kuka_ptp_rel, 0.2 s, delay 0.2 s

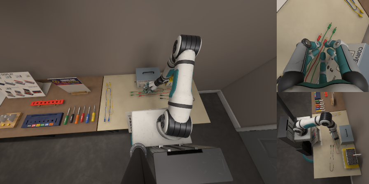R joints 12 55 116 -115 -42 122, 464 74 918, -3 63 -78, 96 -20 -19, 25, tips 0 -21 146, 19 -6 147, 12 16 147, -12 16 147, -19 -6 147. Torso joints 866. Base. Camera 6 182 1792, 45 -3 -89, -7 -100 0

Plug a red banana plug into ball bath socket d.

PTP_REL {A1 -0.26, A2 3.24, A3 -2.46, A4 0.43, A5 0.24, A6 -0.86}
GRIP(25.3)
